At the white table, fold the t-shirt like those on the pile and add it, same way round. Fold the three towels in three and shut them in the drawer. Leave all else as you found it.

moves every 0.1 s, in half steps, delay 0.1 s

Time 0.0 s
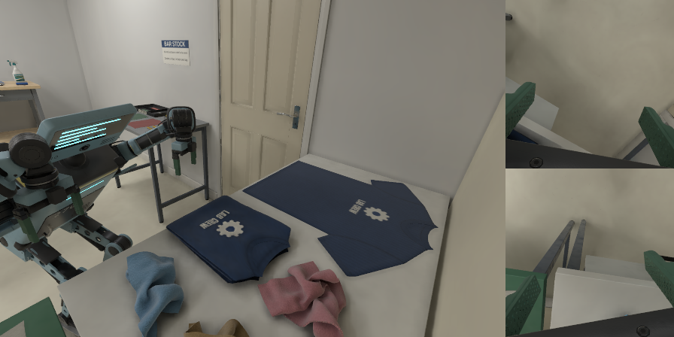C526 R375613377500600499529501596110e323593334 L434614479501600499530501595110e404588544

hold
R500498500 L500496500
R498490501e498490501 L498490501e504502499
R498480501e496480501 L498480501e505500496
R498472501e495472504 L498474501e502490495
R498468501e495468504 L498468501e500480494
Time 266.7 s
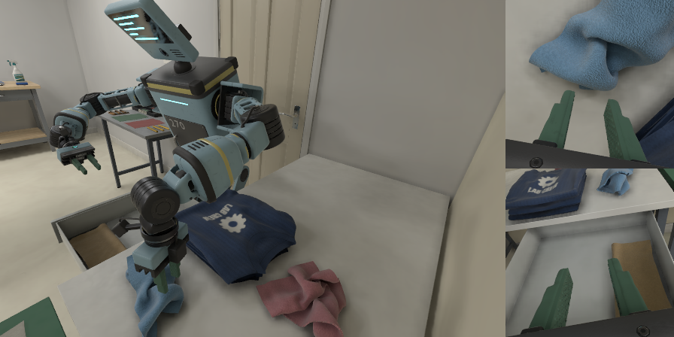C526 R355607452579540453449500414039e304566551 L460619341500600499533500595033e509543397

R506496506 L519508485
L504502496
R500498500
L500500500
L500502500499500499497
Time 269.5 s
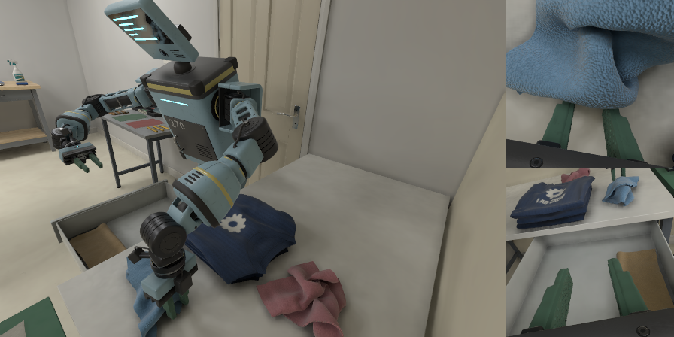C526 R356606453581534452449500414039e304568554 L462639340505600496549501587029e505552396

L500506500500500500490
hold
L499504499500500500509
hold
L500504500
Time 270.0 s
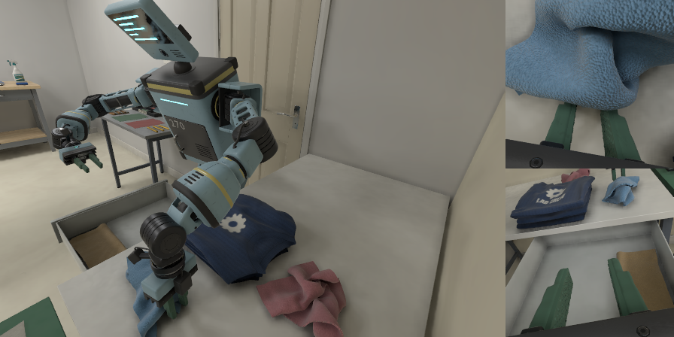C526 R356606453581534452449500414039e304568554 L462639340505600497549501587028e505552396

hold
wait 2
L500504500500500500493
hold
hold
L501504499
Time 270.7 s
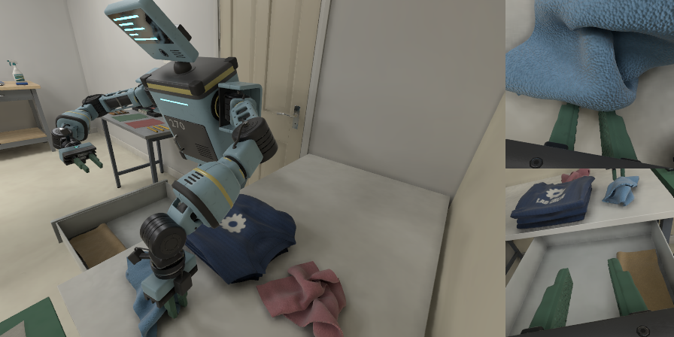C526 R356606453581534452449500414039e304568554 L462639340505600497549501587021e504552396

L501504499500500500496
hold
L500506500
hold
L500504500500500500493
hold
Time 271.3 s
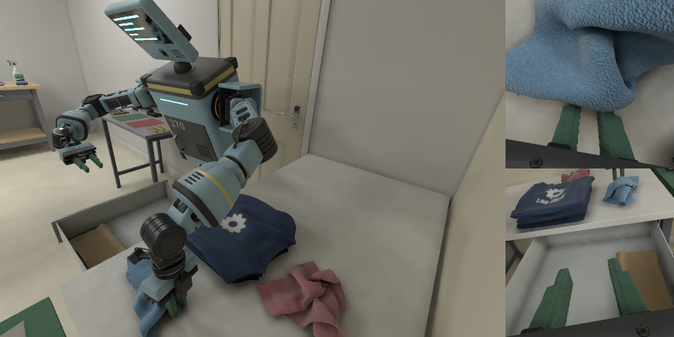C526 R356606453581534452449500414039e304568554 L462639340505600497549501587013e504552396

L500506497
hold
L500506500500500500496
hold
L500504500
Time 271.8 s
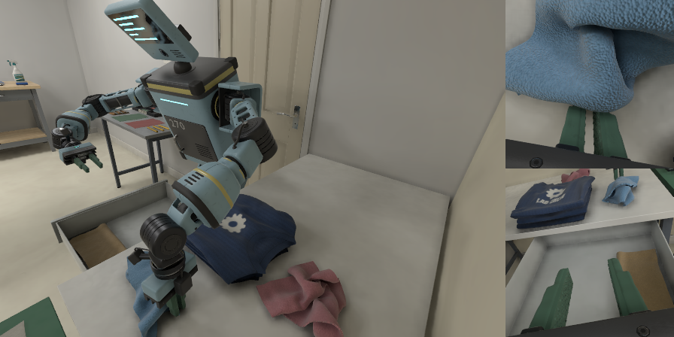C526 R356606453581534452449500414039e304568554 L462639340504600497549501587010e504552396

hold
L500506500500500500497
L500506500500500500497
hold
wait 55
L507490496499500496500
